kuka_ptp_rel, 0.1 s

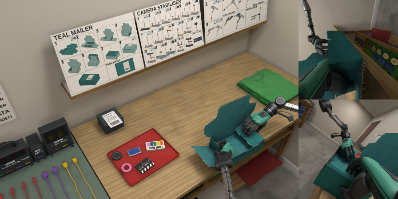R joints 40 37 -44 77 -71 64 103, 497 -89 899, 3 42 -91, 8 90 42, 46, tips 15 16 124, 21 77 125, 4 77 125, -12 77 122, -28 79 109. L joints 26 46 -45 100 75 -28 -96, 526 114 868, 78 -10 -62, 13 99 0, 0, tips 15 -36 125, 21 -50 125, 4 -50 126, -13 -49 122, -28 -60 109. Torso joints 321. Base. Camera -29 888 2019, 63 -40 -66, -55 -83 -2

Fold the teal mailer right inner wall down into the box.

R: PTP_REL {A1 1.46, A2 0.14, A3 -2.04, A4 0.76, A5 -3.14, A6 -0.46, A7 2.75}
R: GRIP(42.0)
